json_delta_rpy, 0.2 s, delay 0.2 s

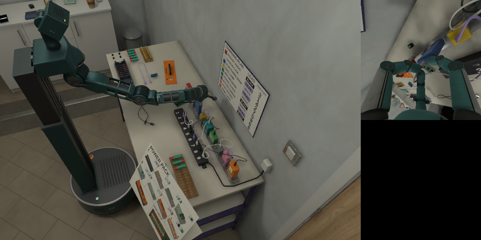R 729 -121 147, 23 44 -87, -92 -19 -34, 14, tips 0 -8 136, 23 13 152, -9 5 137. Base. Camera 221 -1145 1298, 22 60 -77, 94 -34 1

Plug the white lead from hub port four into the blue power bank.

{"arm": {"position": {"x": -0.6, "y": 0.9, "z": 0.1}, "grip": 0.00}}
